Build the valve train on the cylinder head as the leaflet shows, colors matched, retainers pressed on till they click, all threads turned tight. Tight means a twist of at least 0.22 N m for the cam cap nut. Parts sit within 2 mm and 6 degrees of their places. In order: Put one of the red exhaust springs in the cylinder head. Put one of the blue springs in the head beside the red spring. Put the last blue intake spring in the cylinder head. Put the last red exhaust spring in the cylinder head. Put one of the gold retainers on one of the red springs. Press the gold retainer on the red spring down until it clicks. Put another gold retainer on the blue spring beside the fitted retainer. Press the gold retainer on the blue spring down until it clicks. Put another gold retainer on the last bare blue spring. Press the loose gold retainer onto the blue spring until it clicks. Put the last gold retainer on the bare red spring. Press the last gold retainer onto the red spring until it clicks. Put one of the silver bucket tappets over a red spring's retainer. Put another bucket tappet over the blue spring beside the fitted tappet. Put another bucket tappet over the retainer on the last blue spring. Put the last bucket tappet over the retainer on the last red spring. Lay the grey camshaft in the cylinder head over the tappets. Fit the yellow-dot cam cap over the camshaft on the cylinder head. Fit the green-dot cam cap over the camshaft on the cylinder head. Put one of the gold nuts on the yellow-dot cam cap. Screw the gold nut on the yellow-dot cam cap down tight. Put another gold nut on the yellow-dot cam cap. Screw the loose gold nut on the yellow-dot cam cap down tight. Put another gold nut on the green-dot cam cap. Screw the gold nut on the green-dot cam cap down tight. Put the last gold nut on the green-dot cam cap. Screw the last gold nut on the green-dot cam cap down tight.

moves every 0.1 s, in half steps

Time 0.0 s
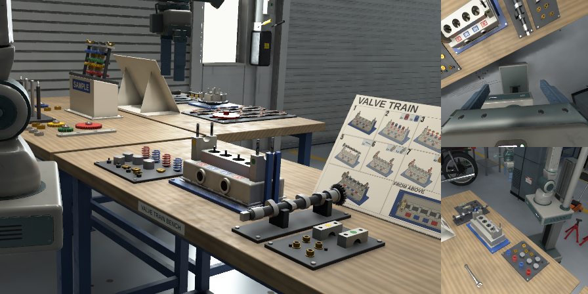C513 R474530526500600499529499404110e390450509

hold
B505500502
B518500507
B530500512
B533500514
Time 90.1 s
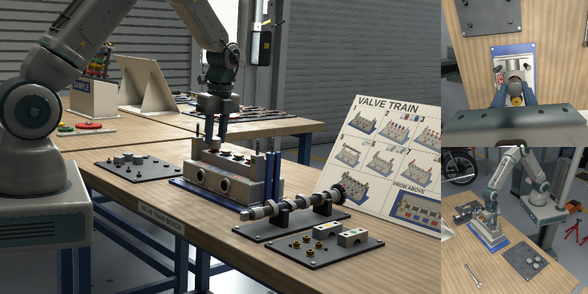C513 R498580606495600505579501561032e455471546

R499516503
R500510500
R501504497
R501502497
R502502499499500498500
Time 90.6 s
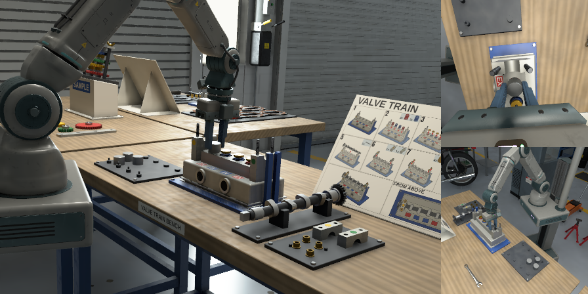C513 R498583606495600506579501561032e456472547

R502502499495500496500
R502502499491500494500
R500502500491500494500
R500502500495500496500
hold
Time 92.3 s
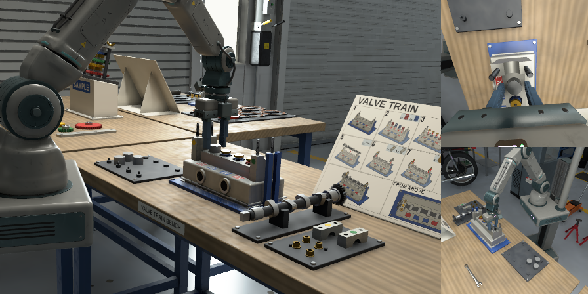C513 R498582606500600499578500562043e454472550

R497442502
R493430504
R486428511
R475438521500498500506
R462456534500496500500
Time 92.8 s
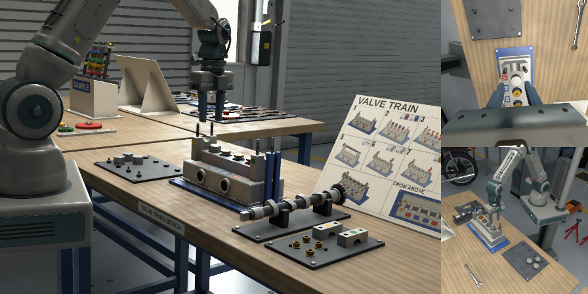C513 R494564610500600500578500563043e447466547

R450476544500496500500
R438496555498494501500
R430510562498494501500
R425522565501494502500e481510541
R424528563501494502500
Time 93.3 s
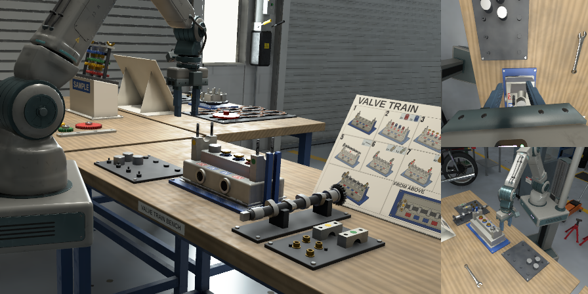C513 R476566626499600499574501567049e442467554

R427534561500494500500
R430538562500494500500
R430538562500494500500
R430540562502494499500
R431544559502494499500
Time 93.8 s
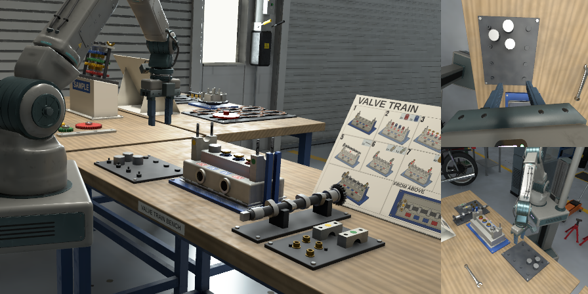C513 R457577643500600499570500571049e439473567

R433548558500494500500
R438552555501494502500
R444556550
R459554536502496499500
R472550523
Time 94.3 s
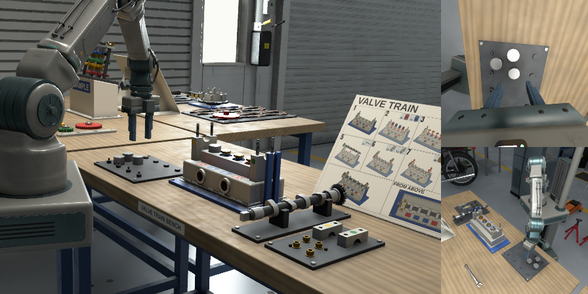C513 R442591656500600499567500574049e435484581

R484540513
R496528505
R500516500
hold
hold
R500498500
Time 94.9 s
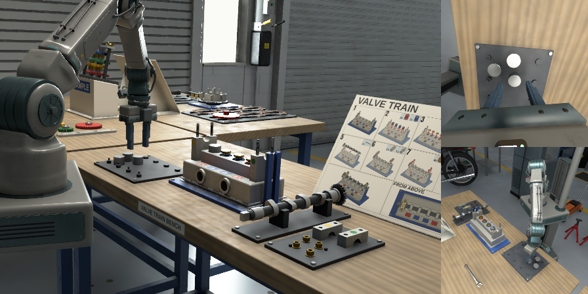C513 R441597657500600500567500574049e435488584

hold
hold
R498514501
R498530501
R500538500
R500536500
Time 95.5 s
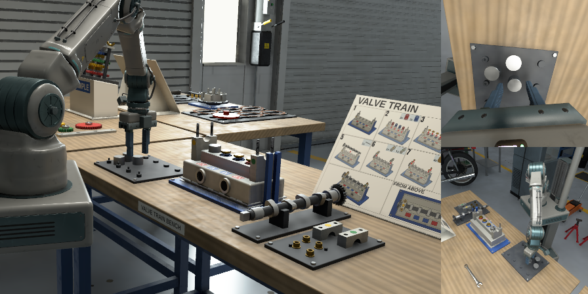C513 R441602657500600500567500574049e435490586

R500526500
R500518500
R502510499
hold
hold
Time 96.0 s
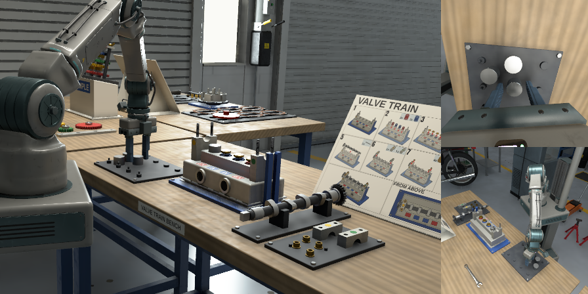C513 R441607657500600500567500574049e436493588

R500498500500500500460
R500498500500500500460
R500500500500500500460
R499500498500500500490
R499500498500500500490
R500500500500500500490
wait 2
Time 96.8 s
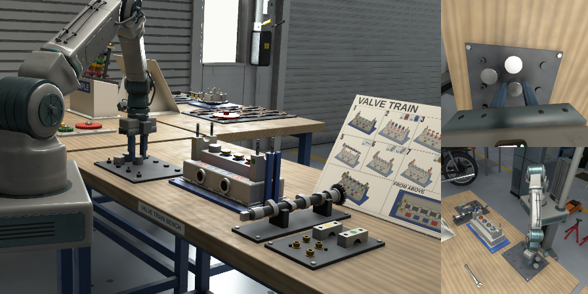C513 R441606657500600500567500574032e436493588

hold
hold
R500480500
R502458499
R509442492
R517436482
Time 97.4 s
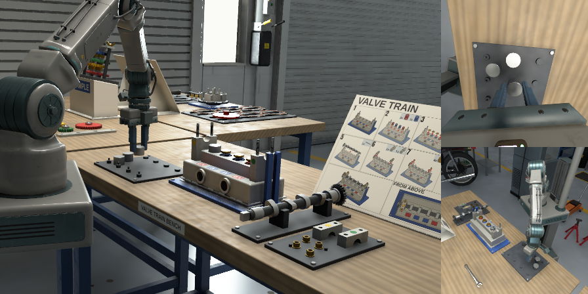C513 R442597656500600500567500574032e435488585

R531428471501502502500
R542424458501504502500
R555428448501504502500
R561432444501504502500
R564438440499504503500
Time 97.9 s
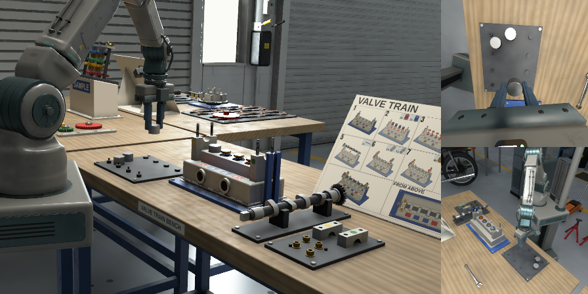C513 R456578643499600501570500572032e439475570

R565442439499506503500
R569448437501506502500
R569454434501506502500
R573460432501504502500
R575466432501504502500
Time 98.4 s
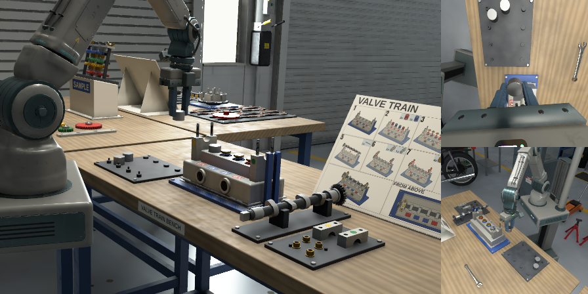C513 R475565625497600503573500568032e442467554

R576474430501506502500
R578484429501506502500
R579496427501506502500
R579510430501506502500
R574528433503506501500
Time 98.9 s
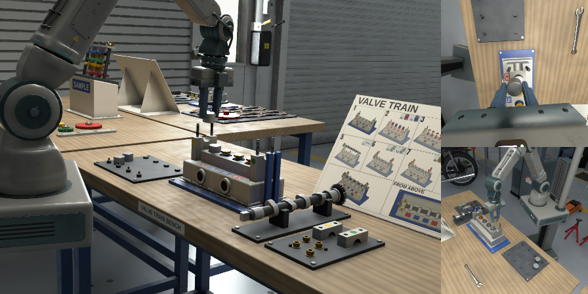C513 R494563608495600504576501564032e447465543

R565542439503506501500
R547552455
R532556472500502500500
R516546487
R506532494e509510511
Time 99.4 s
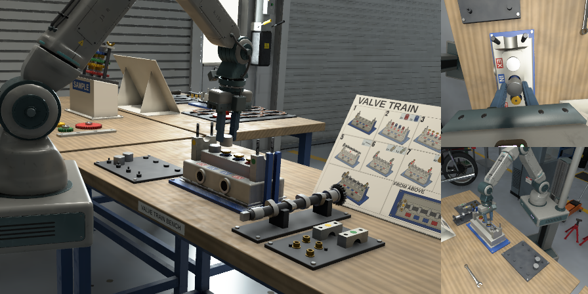C513 R505577597495600505578501562032e456470541

R501516497
hold
hold
hold
R500510500
R500520500
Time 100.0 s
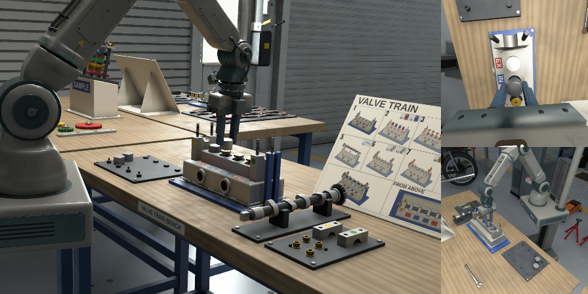C513 R505579597495600505578500562032e456470542

R500520500
R500514500
R500510500
R502506499
hold
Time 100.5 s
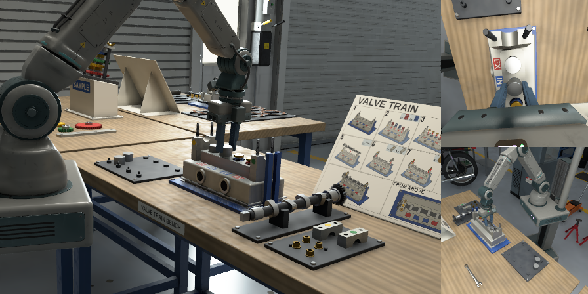C513 R506583597495600505578501562032e458472543

R501500497499502498500
R502502499495502496500
R500502500492500495500
R500504500492500495500
R500502500494500494500
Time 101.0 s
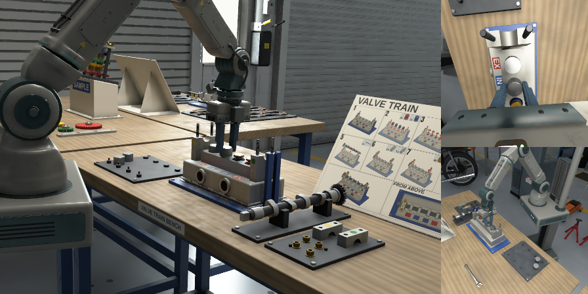C513 R506584597498600501579501562032e457472545

hold
R500500500
hold
hold
R500502500
R500504500500500500511
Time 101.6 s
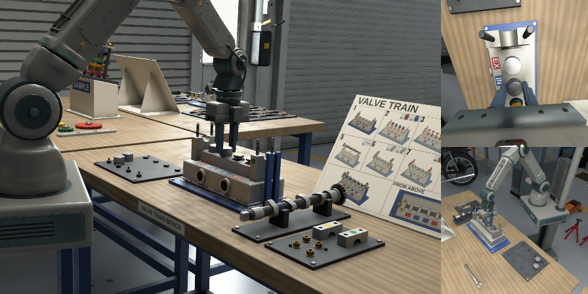C513 R506584597500600500579500561032e456472546

hold
hold
hold
hold
hold
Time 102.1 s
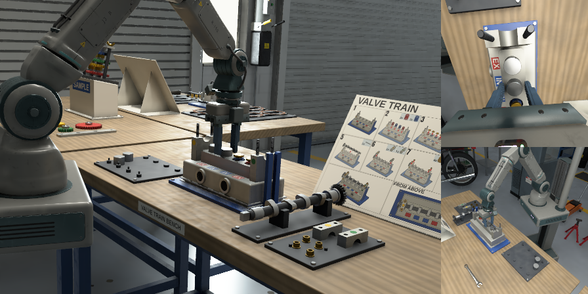C513 R506584597500600500579501561043e457472546

R500496500
R500482500
R498464501
R493450504
R485444510
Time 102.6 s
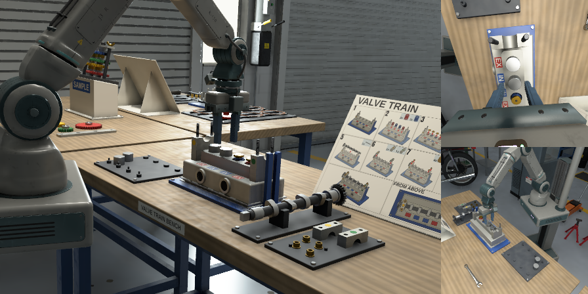C513 R505576597500600500579500561043e454470545

R466444522
R451448534498502501506
R437460546498504501500
R425472553500506500500
R418486558500506500500
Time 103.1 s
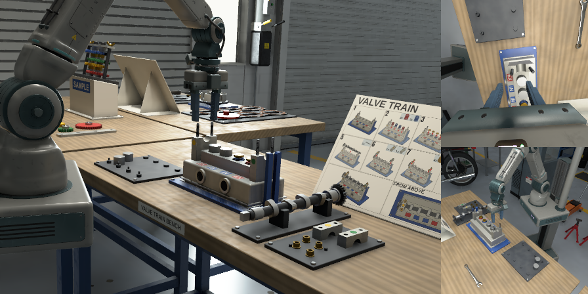C513 R489565609500600499581500559049e444464546

R415500560500506500500
R418510560
R421514558501504502500
R420520556501506502500
R420524556500506500500
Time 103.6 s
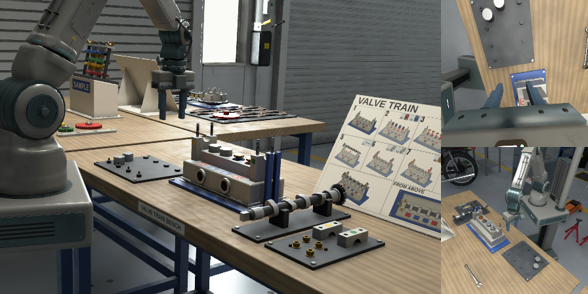C513 R466568625500600499584501555049e438465554

R418526558500504500500
R421528558500504500500
R423532557500506500500
R421536555500506500500
R421540555500504500500
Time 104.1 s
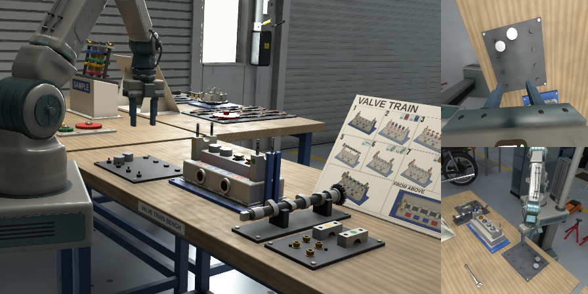C513 R444577641500600499586501550049e433470566

R425544553501504502500
R432548549503504501500
R438552545502504499500
R453554535
R469552522500502500500
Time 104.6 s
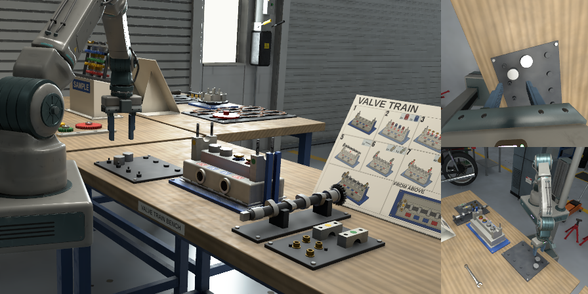C513 R428591653500600499588500548049e427480581

R485540510
R495528503
R500514500
hold
hold
hold
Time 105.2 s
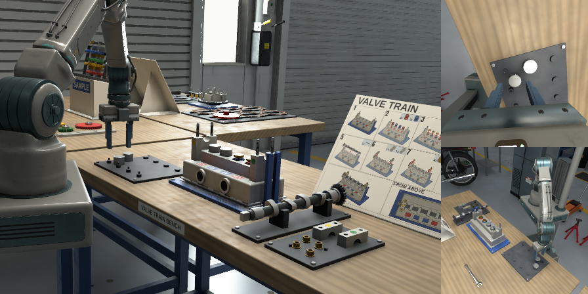C513 R427597654500600499588500547049e427484584

R500500500
R500508500
R501522502
R501534502e495516515
R501536502
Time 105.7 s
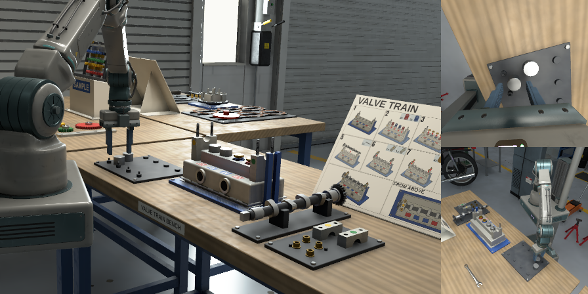C513 R427602654500600499588500547049e426486586

R498530501
R500524500
R500514500
hold
hold
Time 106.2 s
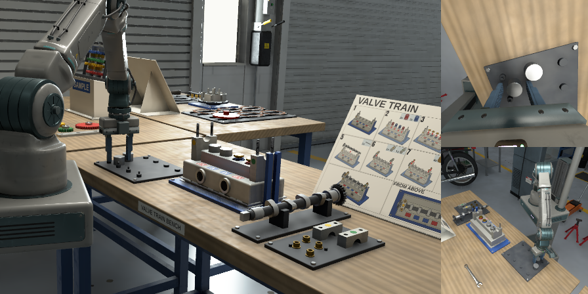C513 R427606654500600499588500547049e426489588

R502500499500500500460
R502500499500500500460
R500500500500500500466
hold
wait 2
R499480498
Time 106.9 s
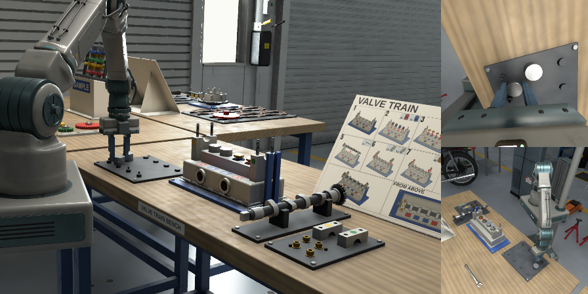C513 R427606654500600499588500547032e426489588

R501460497
R502444496
R507436493
R522430483501498502500
R539430468
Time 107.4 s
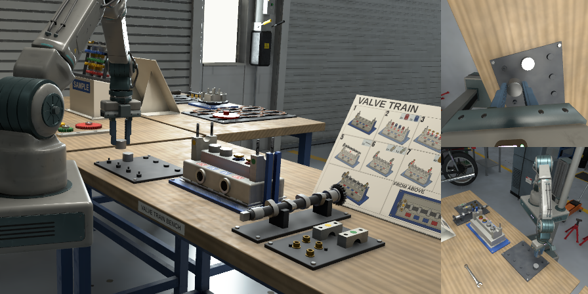C513 R429592653500600500588500548032e427480581

R556432457501498502500
R563436450501496502500
R570440446
R575446442500496500500
R575452442501494502500
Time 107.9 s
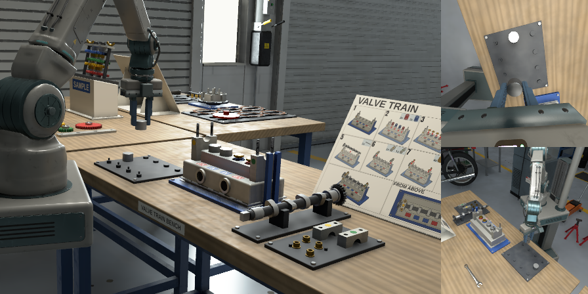C513 R447575639499600501586500550032e432469564

R574458441
R577462438500496500500
R581466438501494502500
R583472437
R582476435501496502500
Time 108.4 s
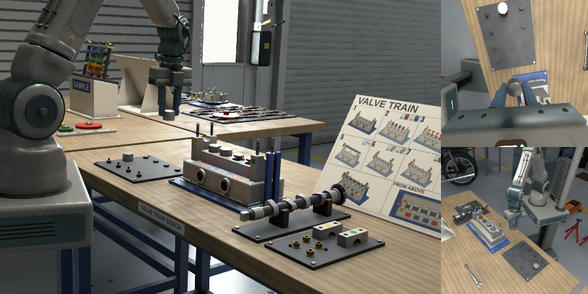C513 R466565624497600502584501554032e437463550

R582480435503494501500
R585486436
R585494436500496500500
R585500436501494502500
R584508434
